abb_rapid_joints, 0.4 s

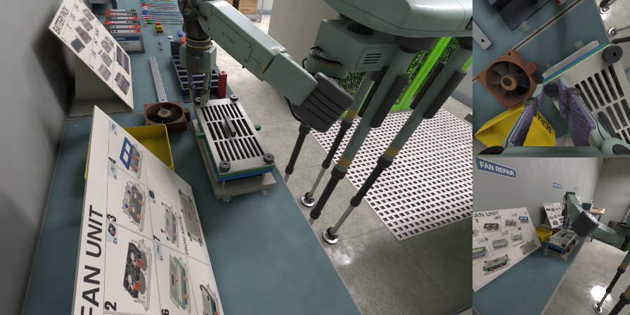R joints -57 108 66 110 64 105 62, 632 -18 113, 0 0 -100, -84 54 0, 23. Torso joints 567. Base. Camera 768 623 513, -29 -65 -70, -94 31 9
MoveAbsJ [-57.0,108.0,65.7,110.4,63.9,105.1,62.2], vmax, fine, tool0;
g_MoveTo 23.4;
Set_torso [567.3];
Set_base [0.0,0.0,0.0];

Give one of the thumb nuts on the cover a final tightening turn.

MoveAbsJ [-56.6,107.8,65.5,110.4,64.1,105.5,117.1], vmax, fine, tool0;
g_MoveTo 12.2;
Set_torso [566.2];
Set_base [-0.2,0.0,0.0];
